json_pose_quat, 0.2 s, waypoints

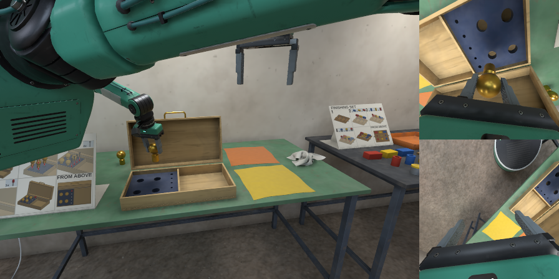R 406 -435 477, 0 0 -100, 0 100 0, 110. L 498 51 184, 26 6 -96, -18 98 1, 48. Base. Camera -116 -583 494, 82 48 -30, 50 -87 -2
{"right": {"position": [0.406, -0.435, 0.477], "rotation": [0.001, 0.000, -1.000, -0.001], "gripper": 0.110}, "left": {"position": [0.498, 0.051, 0.184], "rotation": [0.134, -0.089, 0.987, 0.017], "gripper": 0.048}, "base": [0.000, 0.000, 0.000]}

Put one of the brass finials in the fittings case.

{"left": {"position": [0.498, 0.052, 0.178], "gripper": 0.042}}
